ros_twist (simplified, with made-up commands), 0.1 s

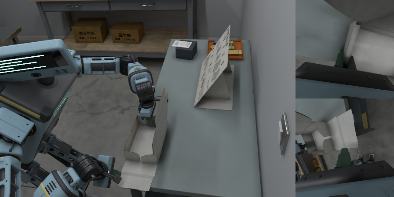R 486 -238 873, 23 54 -81, -4 -83 -56, 0. L 549 112 820, 7 -1 -100, -2 -100 0, 9. Base. Camera 854 -910 1832, -23 75 -62, 97 21 -10

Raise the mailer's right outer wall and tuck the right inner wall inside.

right_twist: {linear: {x: -0.052, y: -0.150, z: -0.094}, angular: {x: 0.34, y: 0.04, z: 0.10}}
right_gripper: {position: 0.000}
left_twist: {linear: {x: 0.000, y: 0.000, z: 0.000}, angular: {x: 0.00, y: 0.00, z: 0.00}}
left_gripper: {position: 0.000}
cmd_vel: {linear: {x: 0.000, y: 0.000}, angular: {z: 0.00}}
